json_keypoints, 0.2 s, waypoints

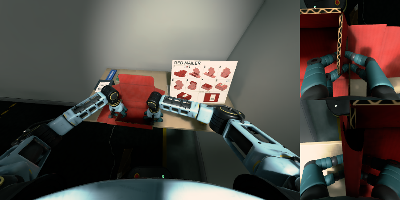R 439 -23 -6, 0 0 -100, 14 99 0, 10, tips 19 -10 107, 19 16 106, -19 14 107, -19 -10 107. L 472 205 11, 1 -1 -100, 17 99 -1, 0, tips 18 -6 123, 19 -20 125, -19 -8 125, -19 7 125. Base. Head 0 52. Camera 123 0 617, 62 0 -79, 0 -100 0
{"right": {"points": [438.7, -22.6, 114.2, 437.2, -37.5, -5.8, 441.2, -8.1, -5.8], "thumb": [18.5, -10.3, 107.2], "index": [18.6, 15.6, 106.5], "middle": [-18.6, 14.3, 106.9], "ring": [-18.6, -10.1, 106.9]}, "left": {"points": [471.3, 206.0, 131.2, 473.6, 214.7, 11.1, 470.2, 195.0, 11.3], "thumb": [17.6, -6.4, 123.5], "index": [18.6, -20.0, 124.5], "middle": [-18.6, -8.1, 124.7], "ring": [-18.6, 6.9, 124.5]}, "base": [0.0, 0.0, 0.000], "head": [0.001, 0.908]}

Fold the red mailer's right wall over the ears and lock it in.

{"right": {"points": [439.6, -22.9, 105.4, 437.9, -36.7, -14.5, 441.6, -10.3, -14.6], "thumb": [18.5, -8.7, 106.5], "index": [18.6, 12.5, 105.8], "middle": [-18.6, 12.5, 105.6], "ring": [-18.6, -6.5, 105.8]}, "left": {"points": [471.3, 204.8, 120.4, 472.8, 214.6, 0.4, 469.5, 194.9, 0.4], "thumb": [18.0, -14.6, 118.0], "index": [18.6, -16.6, 124.9], "middle": [-18.6, -5.4, 125.0], "ring": [-18.6, 3.1, 123.7]}, "base": [-0.1, 0.0, 0.000]}
